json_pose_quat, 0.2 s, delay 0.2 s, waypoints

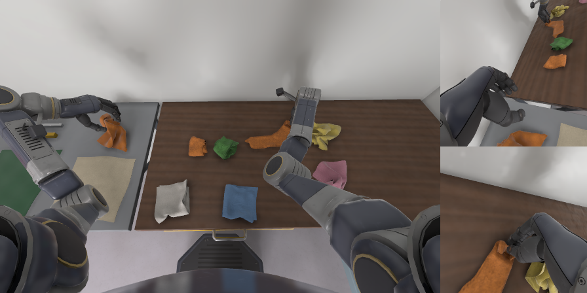R 650 -335 829, -10 7 -99, 81 -57 -12, 0, tips 14 41 124, 21 53 126, 5 52 125, -13 50 122, -29 52 110. L 495 372 1002, 15 -19 -97, -61 75 -25, 40, tips 15 -19 125, 21 -74 126, 4 -75 125, -12 -75 122, -28 -77 109. Base. Head 0 57. Camera 104 1 1471, 54 0 -84, 0 -100 0
{"right": {"position": [0.650, -0.335, 0.829], "rotation": [0.053, -0.885, -0.462, 0.029], "gripper": 0.000, "thumb": [0.014, 0.041, 0.124], "index": [0.021, 0.053, 0.126], "middle": [0.005, 0.052, 0.125], "ring": [-0.013, 0.050, 0.122], "little": [-0.029, 0.052, 0.110]}, "left": {"position": [0.495, 0.372, 1.002], "rotation": [0.039, -0.330, 0.936, -0.117], "gripper": 0.040, "thumb": [0.015, -0.019, 0.125], "index": [0.021, -0.074, 0.126], "middle": [0.004, -0.075, 0.125], "ring": [-0.012, -0.075, 0.122], "little": [-0.028, -0.077, 0.109]}, "base": [0.000, 0.000, 0.000], "head": [-0.001, 1.001]}

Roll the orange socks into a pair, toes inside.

{"right": {"gripper": 0.032, "thumb": [0.015, 0.019, 0.124], "index": [0.021, 0.073, 0.126], "middle": [0.004, 0.071, 0.126], "ring": [-0.014, 0.075, 0.122], "little": [-0.029, 0.073, 0.110]}, "left": {"gripper": 0.039, "middle": [0.004, -0.074, 0.126], "ring": [-0.012, -0.076, 0.122], "little": [-0.028, -0.078, 0.109]}, "base": [-0.001, 0.000, 0.000]}
